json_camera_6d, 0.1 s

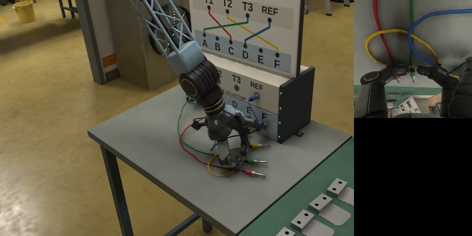R 190 117 1159, 47 80 38, 48 -59 65, 16, tips 0 -21 158, 30 124 157, 0 19 160, -30 128 154. Camera 735, -10 -85 -52
{"arm": {"position": [0.190, 0.117, 1.159], "rotation": [-0.744, 0.123, 0.657, 0.475, -0.593, 0.650], "gripper": 0.016, "thumb": [0.000, -0.021, 0.158], "index": [0.030, 0.124, 0.157], "middle": [0.000, 0.019, 0.160], "ring": [-0.030, 0.128, 0.154]}}

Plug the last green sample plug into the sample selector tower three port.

{"arm": {"position": [0.185, 0.122, 1.162], "rotation": [-0.761, 0.128, 0.637, 0.468, -0.572, 0.674], "gripper": 0.008, "thumb": [0.000, -0.018, 0.158], "index": [0.030, 0.125, 0.157], "middle": [0.000, 0.014, 0.160], "ring": [-0.030, 0.124, 0.157]}}
